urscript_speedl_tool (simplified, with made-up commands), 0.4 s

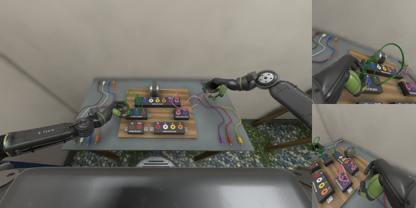R 259 432 342, -54 81 -25, -42 0 91, 12, tips 17 28 107, 17 66 108, 7 43 74, -10 40 66, -21 39 59. L -145 503 303, 86 48 18, 23 -5 -97, 1, tips 17 -35 106, 19 -56 108, 7 -46 63, -10 -44 55, -22 -42 51. Base. Head 0 56. Camera 583, 0 83 56, 100 0 0

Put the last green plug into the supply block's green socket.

right: speedl(in_tool([0.000, 0.000, 0.000, 0.00, 0.00, 0.00]), a=5)
right: rq_move(225)
right: set_thumb([0.000, 0.000, 0.000])
right: set_index([0.000, 0.000, 0.000])
right: set_middle([0.000, 0.000, 0.000])
right: set_ring([0.000, 0.000, 0.000])
right: set_little([0.000, 0.000, 0.000])
left: speedl(in_tool([-0.012, -0.001, 0.009, 0.11, 0.16, 0.19]), a=5)
left: rq_move(254)
left: set_thumb([0.000, 0.000, 0.000])
left: set_index([0.000, 0.000, 0.000])
left: set_middle([0.000, 0.000, 0.000])
left: set_ring([0.000, 0.000, 0.000])
left: set_little([0.000, 0.000, 0.000])
set_base([0.000, 0.000, 0.000])
set_head([0.00, 0.00])
